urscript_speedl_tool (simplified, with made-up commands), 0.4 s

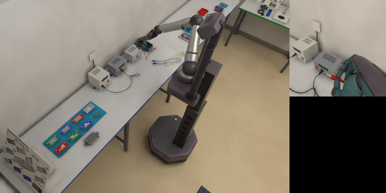R 58 1339 1557, -20 88 -43, -91 0 42, 0, tips 18 35 106, 19 55 108, 6 45 63, -10 43 56, -22 42 51. Base. Camera 1612, 6 79 61, 100 -8 0

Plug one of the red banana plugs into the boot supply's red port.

speedl(in_tool([0.000, 0.000, 0.000, 0.00, 0.00, 0.00]), a=5)
rq_move(254)
set_thumb([0.000, 0.000, 0.000])
set_index([0.000, 0.000, 0.000])
set_middle([0.000, 0.000, 0.000])
set_ring([0.000, 0.000, 0.000])
set_little([0.000, 0.000, 0.000])
set_base([0.004, 0.116, 0.002])
